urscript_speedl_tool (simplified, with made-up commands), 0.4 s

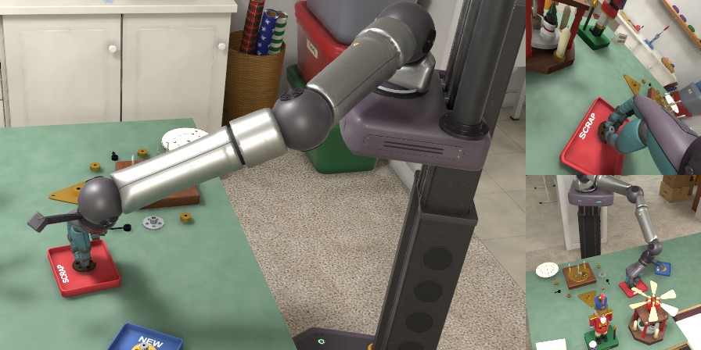R -239 946 1146, 4 100 4, -43 -2 90, 4, tips 14 36 124, 23 54 125, 6 56 125, -10 43 56, -22 41 51. Base. Camera 977, 6 54 84, 99 -11 0

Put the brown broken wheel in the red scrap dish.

speedl(in_tool([0.001, -0.002, 0.002, 0.00, 0.00, 0.00]), a=5)
rq_move(255)
set_thumb([0.000, 0.000, 0.000])
set_index([0.000, 0.000, 0.000])
set_middle([0.000, 0.000, 0.000])
set_ring([0.000, 0.000, 0.000])
set_little([0.000, 0.000, 0.000])
set_base([0.000, 0.000, 0.000])
